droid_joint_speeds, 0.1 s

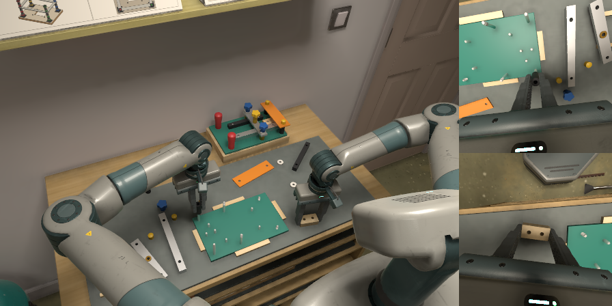R joints 89 47 -108 131 -103 76 -82, 446 -210 30, 0 0 -100, 22 98 0, 61. L joints 87 31 -91 104 -93 88 -107, 586 119 99, 0 0 -100, 0 100 0, 17. Torso joints 679. Base. Camera -33 321 1014, 62 -30 -72, -41 -91 3

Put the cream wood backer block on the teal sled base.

[-0.01, 0.00, 0.00, 0.00, -0.01, 0.00, 0.00, 0.57, -0.17, -0.02, -0.08, -0.05, -0.18, -0.13, -0.02, 0.91, 0.005, 0.000, 0.000, 0.00]
